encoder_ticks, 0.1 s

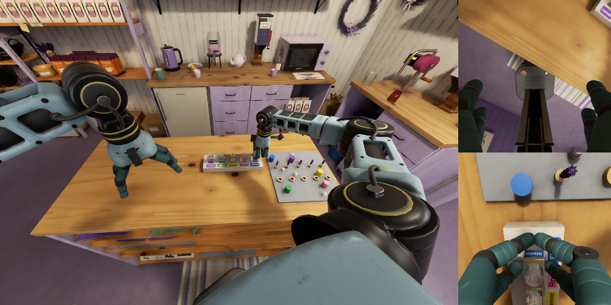R joints 60 71 -74 84 -98 76 44, 461 -442 77, 0 0 -100, -85 52 0, 0, tips 19 -7 130, 19 7 130, -19 20 131, -19 -21 131. L joints 104 18 -86 96 -76 97 -10, 409 8 313, 0 0 -100, 0 -100 0, 112, tips 19 66 131, 19 -66 131, -19 -66 131, -19 66 131. Torso joints 834. Head -33 47. Camera 112 -37 637, 57 -37 -73, -54 -84 0
2726,2857,1200,3009,932,2913,2552,0,19,-7,130,19,7,130,-19,20,131,-19,-21,131,3229,2252,1069,3142,1183,3150,1929,112,19,66,131,19,-66,131,-19,-66,131,-19,66,131,834,1673,2583

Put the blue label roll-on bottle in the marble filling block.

2718,2852,1197,3002,929,2899,2551,0,19,-5,130,19,4,129,-19,14,130,-19,-16,129,3229,2252,1069,3143,1183,3150,1930,112,19,66,131,19,-66,131,-19,-66,131,-19,66,131,834,1674,2583
